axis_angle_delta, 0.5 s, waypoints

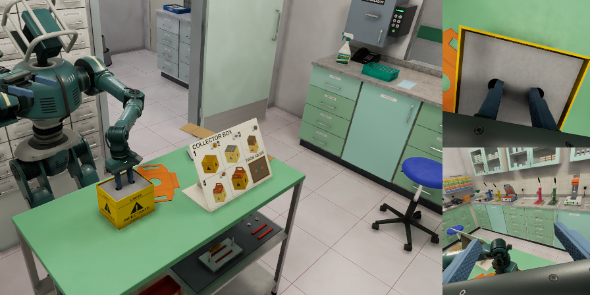R 393 -217 520, 91 40 -10, 41 -91 10, 110. L 555 -53 136, 8 1 -100, -13 -99 -2, 37. Base. Camera 1460 -784 1001, -47 71 -52, 81 59 7

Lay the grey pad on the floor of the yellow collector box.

right position: 0.0 0.0 0.0
left position: 0.0 0.0 -5.0; rotation: 0.45 -0.89 0.10 0.9; gripper: 3.4
base: 0.0 0.0 0.0
